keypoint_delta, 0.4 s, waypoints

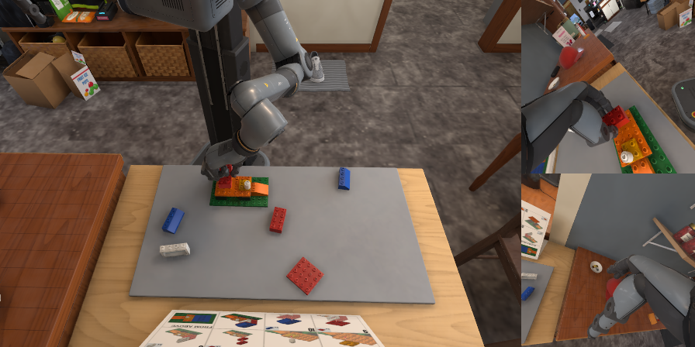R -420 267 480, 0 100 0, -45 0 -90, 96, tips 17 -13 122, 29 106 123, 6 107 125, -18 107 121. L -102 639 457, 0 100 0, 100 0 1, 25, tips 17 -27 123, 26 -69 124, 6 -69 124, -13 -42 56. Base. Camera 743, -1 81 58, 100 2 0

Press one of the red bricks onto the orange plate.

R500500500t500500500 L484523503484501497514500502t504469488i499517495m500516494r500500500
